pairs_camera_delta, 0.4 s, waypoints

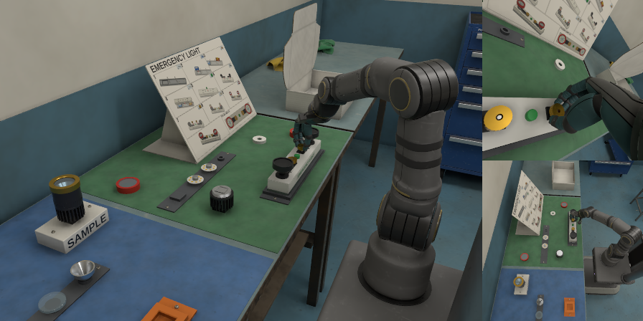R 170 -42 1174, -1 89 46, -34 -43 83, 18, tips 13 25 104, 21 55 106, 5 55 105. Base. Camera 1357, 1 -88 -47

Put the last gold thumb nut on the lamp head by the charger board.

position x=+0 y=+0 z=+1 rotation rx=+1.0 ry=-25.1 rz=-13.4 grip=+5 thumb thumb_x=+0 thumb_y=-3 thumb_z=+0 index index_x=+0 index_y=+2 index_z=+0 middle middle_x=+0 middle_y=+3 middle_z=+0 | base forward=+0 left=+0 turn_left=+0.0
